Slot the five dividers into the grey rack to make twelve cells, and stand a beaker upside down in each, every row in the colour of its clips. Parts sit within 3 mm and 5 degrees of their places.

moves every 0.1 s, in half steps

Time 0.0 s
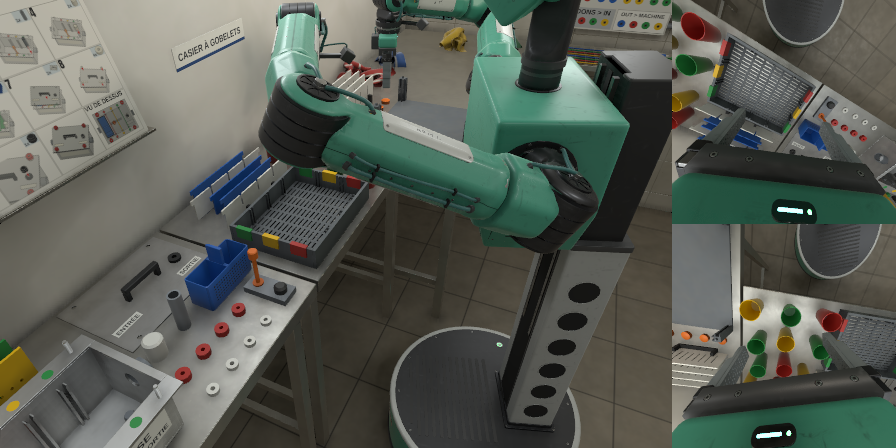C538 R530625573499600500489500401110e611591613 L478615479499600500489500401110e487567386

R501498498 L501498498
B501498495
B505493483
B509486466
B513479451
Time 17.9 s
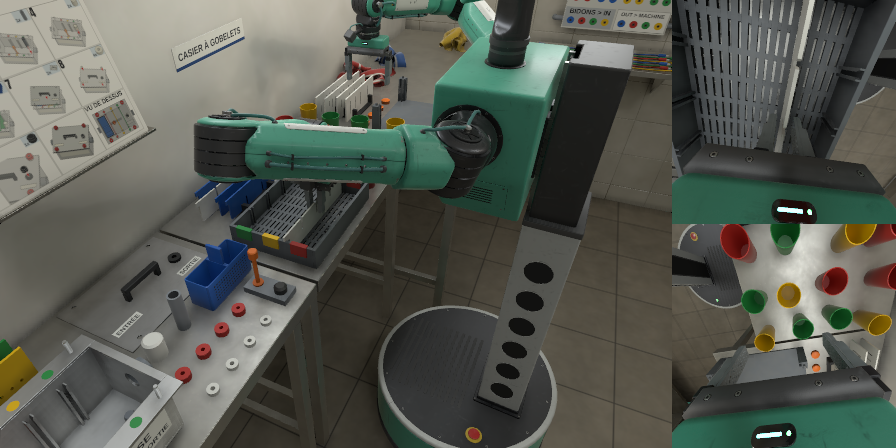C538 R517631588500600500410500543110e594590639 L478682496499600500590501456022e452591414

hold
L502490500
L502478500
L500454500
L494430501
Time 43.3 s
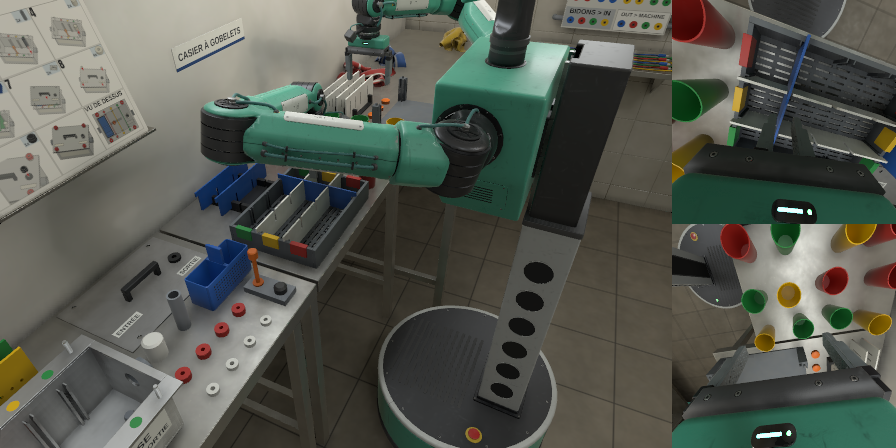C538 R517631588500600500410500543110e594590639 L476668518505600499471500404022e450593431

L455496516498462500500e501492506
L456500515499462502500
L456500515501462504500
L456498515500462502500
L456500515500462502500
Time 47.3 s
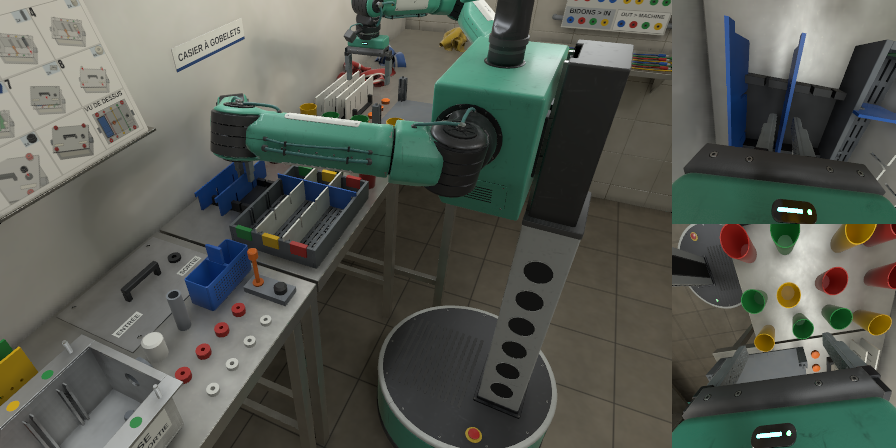C538 R517632588500600500410500543110e594590639 L426680533499600500590501457022e450600446

L501502498
hold
L501498498500500500478
hold
hold
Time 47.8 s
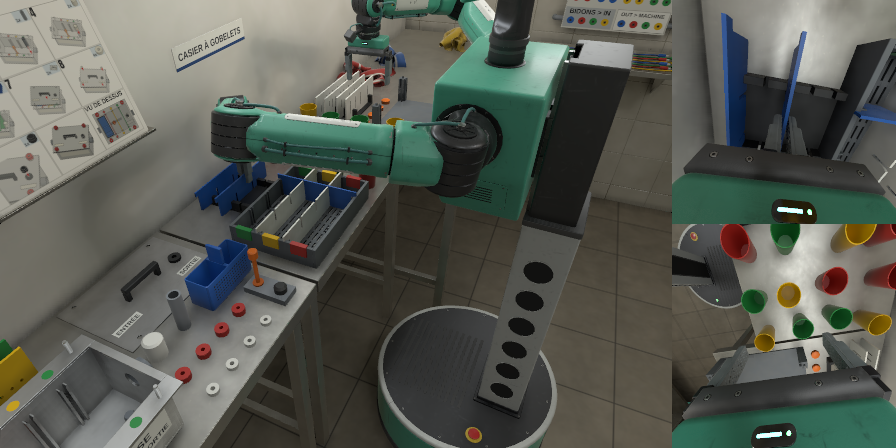C538 R517631588500600500410500543110e594590639 L426681533499600500590501457008e450600446

hold
L501496498
L501484498
L501468498e502482501
L503440497e504468499
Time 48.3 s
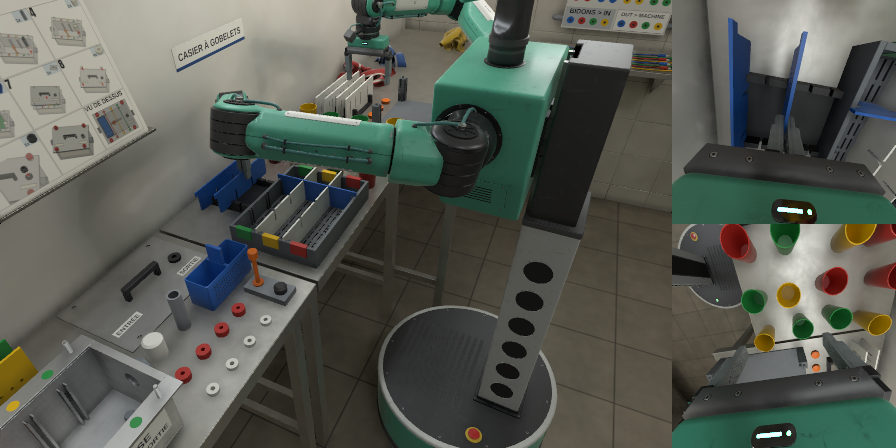C538 R517632588500600500410500543110e594590639 L426676533499600500590501457003e450598445

L505420495500502500500e505460495
L517420487500514500500
L529438478500526500500
L538466472500534500500
L540488469500538500500
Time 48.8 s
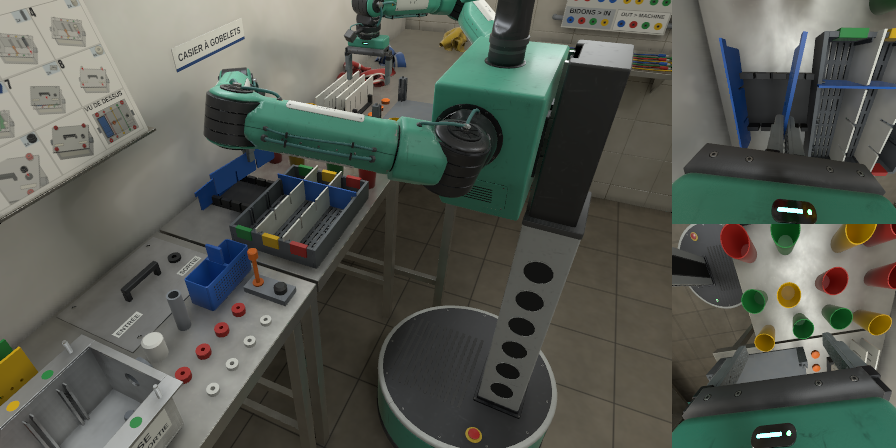C538 R517631588500600500410500543110e594590639 L431661529499600500582501442003e451589439

L540498469500540500500
L540498469500538498500
L542498469500538498500
L543498468500538500500
L542498469500538500500
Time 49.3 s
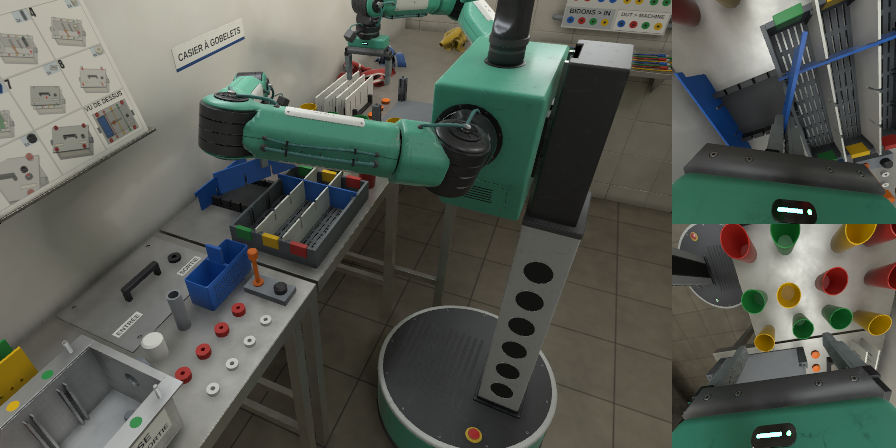C538 R517632588500600500410500543110e594590639 L442661521499600501556501417003e450589430

L542498469500538498500
L542498469500538498500e502496477
L542498469500538500500
L542498469500538500500
L542498469500540500500
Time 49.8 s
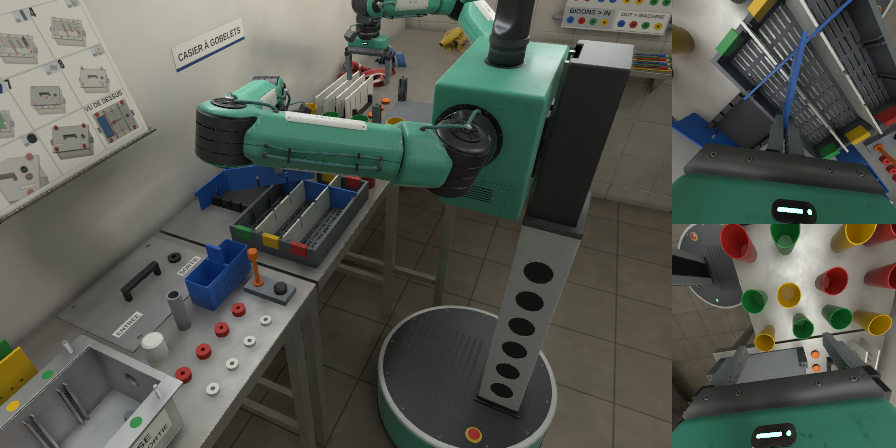C538 R517632588500600500410500543110e594590639 L453662513499600501523501403003e451588422

L542498469500540498500
L542498469500538498500
L542498469500538500500
L542498469500538500500
L542498469500538500500e505494480
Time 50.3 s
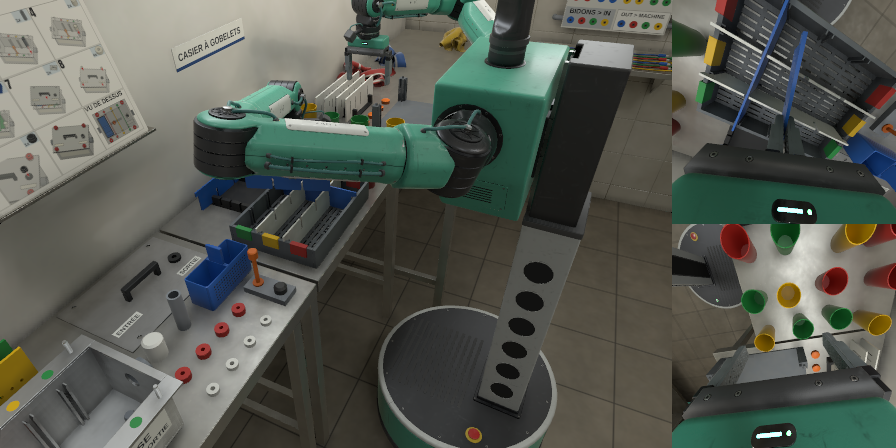C538 R517631588500600500410500543110e594590639 L465662504500600501483500401003e452589414

L540498471500538498500e504496483
L536498472500534498500
L533500475500530500500
L523506484500520500500
L514512490500510500500
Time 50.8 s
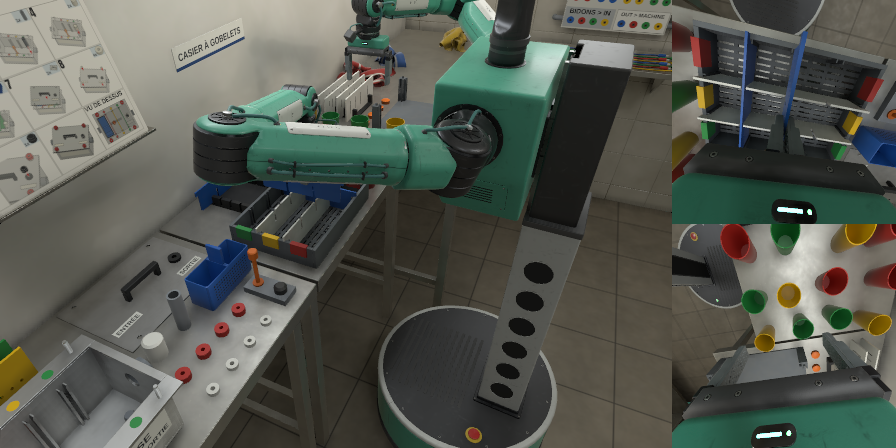C538 R517631588500600500410500543110e594590639 L472662499500600500459500409003e453589410

L507510494500504500500
L501502498
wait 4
L502498500
hold
hold
hold
L502500500
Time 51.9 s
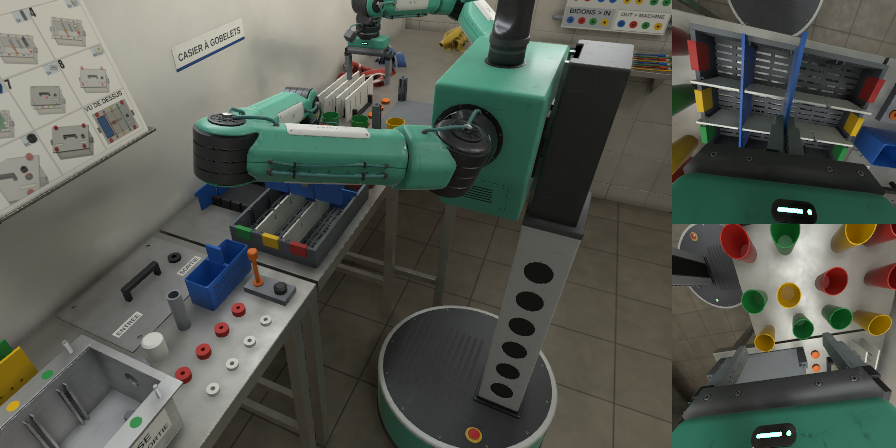C538 R517631588500600500410500543110e594590639 L473663499500600500457500410003e453590410

L502504500
L500508498
L500508498500500502500
L501508498
L503510497
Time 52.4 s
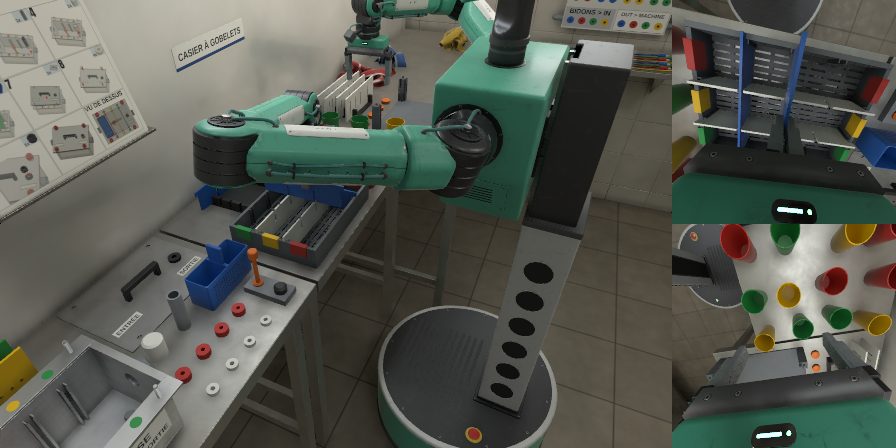C538 R517631588500600500410500543110e594590639 L473666499499600500457500410003e452591410

L501510498
L502510500
L502510500
L502510500
L501508498
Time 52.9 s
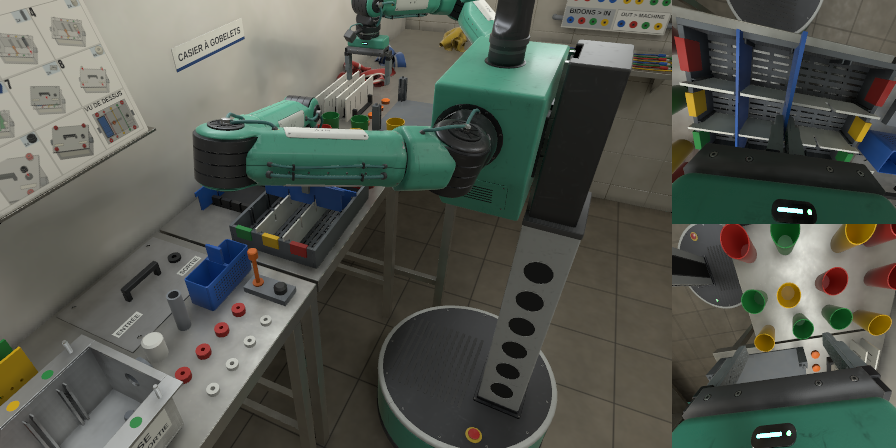C538 R517631588500600500410500543110e594590639 L473669499499600500457500410003e452593411

L501508498
L501510498
L502510500
L502510500
L502510500
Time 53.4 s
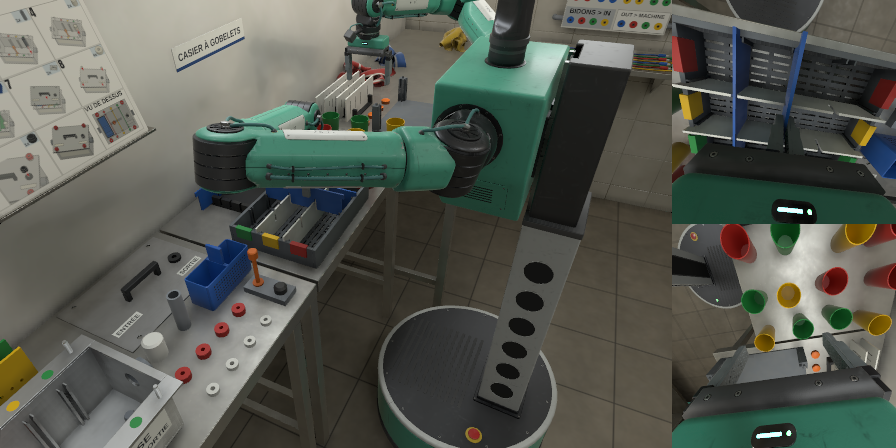C538 R517631588500600500410500543110e594590639 L473672499499600500457500410003e452594411

L501510498
L500508498
L500508498
L502510500
L502510500e499498504
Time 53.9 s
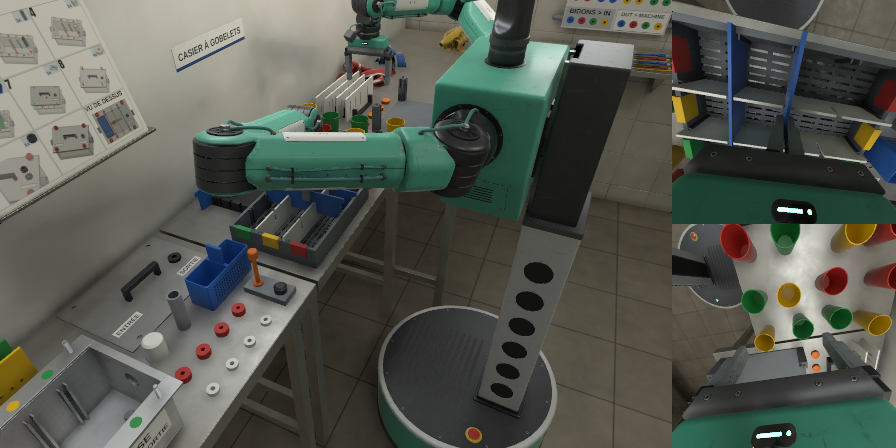C538 R517631588500600500410500543110e594590639 L473675499499600500457500410003e451596412

L502510500
L502508500
L501508498
L501510498
L501510498
